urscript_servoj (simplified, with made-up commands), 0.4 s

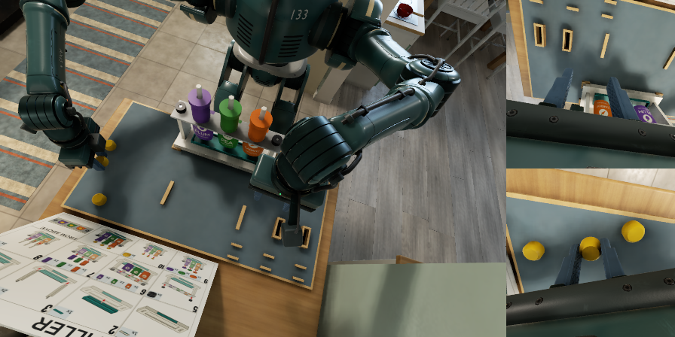R joints 106 45 -117 77 -75 77 96, 545 -320 812, 0 0 -100, -93 -36 0, 29. L joints 113 19 -99 61 110 -99 -141, 559 126 990, 1 0 -100, -6 -100 0, 50. Torso joints 251. Base. Camera 702 63 1416, -41 2 -91, -28 95 14
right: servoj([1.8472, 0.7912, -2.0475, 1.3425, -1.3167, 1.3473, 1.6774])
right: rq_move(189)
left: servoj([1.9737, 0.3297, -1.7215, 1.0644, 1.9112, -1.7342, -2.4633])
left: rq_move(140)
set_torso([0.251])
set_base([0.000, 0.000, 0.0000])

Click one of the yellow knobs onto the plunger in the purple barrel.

right: servoj([2.0175, 0.8003, -1.9860, 1.5642, -1.2637, 1.4933, 1.8870])
right: rq_move(254)
set_base([0.000, 0.000, 0.0001])
